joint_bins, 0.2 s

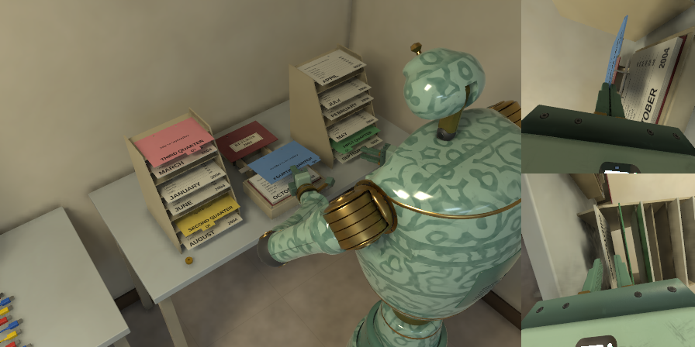R joints 43 40 -103 50 -82 -63 -70, 542 -325 835, 93 36 -9, 9 0 100, 22. L joints 42 18 -85 79 110 55 7, 552 4 933, 94 -33 -11, -12 -1 -99, 1. Torso joints 425. Base. Camera -390 722 2041, 62 -38 -69, -57 -82 -6

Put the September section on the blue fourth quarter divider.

130 121 127 115 125 129 136 52 128 125 122 117 120 126 142 0 128 128 128 128
